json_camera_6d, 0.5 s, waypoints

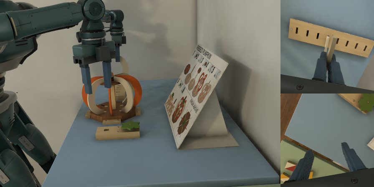R -117 -20 863, 6 95 30, 69 -25 68, 58. L -112 -171 1551, 2 95 30, -5 -29 95, 6. Base. Camera 455, -6 -95 -29
{"right": {"position": [-0.117, -0.020, 0.863], "rotation": [-0.721, -0.164, 0.673, 0.691, -0.253, 0.678], "gripper": 0.058}, "left": {"position": [-0.112, -0.171, 1.551], "rotation": [-0.998, 0.038, -0.045, -0.054, -0.295, 0.954], "gripper": 0.006}, "base": [0.000, 0.000, 0.000]}

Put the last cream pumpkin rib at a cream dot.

{"right": {"position": [-0.117, -0.019, 0.863], "rotation": [-0.722, -0.149, 0.675, 0.688, -0.253, 0.680], "gripper": 0.058}, "left": {"position": [-0.135, -0.171, 1.480], "rotation": [-0.771, 0.210, -0.601, -0.636, -0.211, 0.742], "gripper": 0.000}, "base": [0.000, -0.001, 0.000]}
